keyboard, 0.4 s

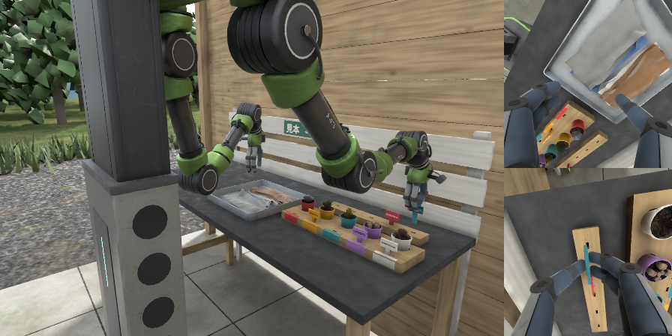R 541 401 1019, 0 100 0, -83 0 -56, 0, tips 0 -9 145, 12 8 147, -12 8 147. L 12 328 1310, 1 100 0, 32 0 95, 79, tips 0 49 145, 12 -47 147, -12 -48 147. Base. Camera 1320, 0 25 97, 100 1 0

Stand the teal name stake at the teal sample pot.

R> a22 r28 w2
